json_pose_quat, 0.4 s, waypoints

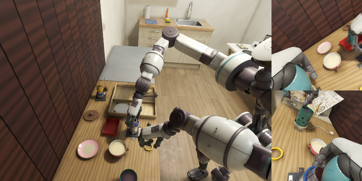R 709 -234 109, 1 0 -100, 77 64 1, 50, tips 21 19 153, 35 90 155, 9 89 154. L 707 10 201, 1 0 -100, -94 34 0, 27, tips 21 -25 153, 22 -91 155, 9 -54 92. Camera 936 414 900, -26 -75 -61, -95 30 4
{"right": {"position": [0.709, -0.234, 0.109], "rotation": [0.005, 0.425, 0.905, 0.002], "gripper": 0.050, "thumb": [0.021, 0.019, 0.153], "index": [0.035, 0.090, 0.155], "middle": [0.009, 0.089, 0.154]}, "left": {"position": [0.707, 0.010, 0.201], "rotation": [0.003, -0.576, 0.817, -0.001], "gripper": 0.027, "thumb": [0.021, -0.025, 0.153], "index": [0.022, -0.091, 0.155], "middle": [0.009, -0.054, 0.092]}}

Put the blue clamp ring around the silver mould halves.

{"right": {"position": [0.710, -0.233, 0.089], "rotation": [0.005, 0.424, 0.906, 0.002], "gripper": 0.035, "thumb": [0.024, 0.040, 0.150], "index": [0.033, 0.079, 0.153], "middle": [0.009, 0.081, 0.152]}, "left": {"thumb": [0.021, -0.024, 0.153], "middle": [0.009, -0.055, 0.092]}}
